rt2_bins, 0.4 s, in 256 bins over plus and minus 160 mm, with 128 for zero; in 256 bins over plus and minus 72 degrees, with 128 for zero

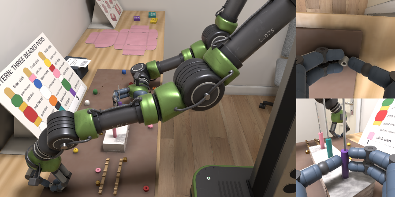R 576 71 84, 54 84 0, 84 -54 8, 8, tips 0 -14 130, 12 12 131, -12 10 130. L 733 377 12, 2 0 -100, 100 -5 2, 5, tips 0 12 129, 12 -11 131, -12 -10 130. Base. Camera 423 858 666, 5 -82 -57, -100 -6 0

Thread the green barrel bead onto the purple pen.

0 128 128 128 128 128 128 209 128 121 129 128 136 128 128 137 128 128 128 128 128 128 128 255 128 128 128 128 128 128 128 128 128 128 128 128
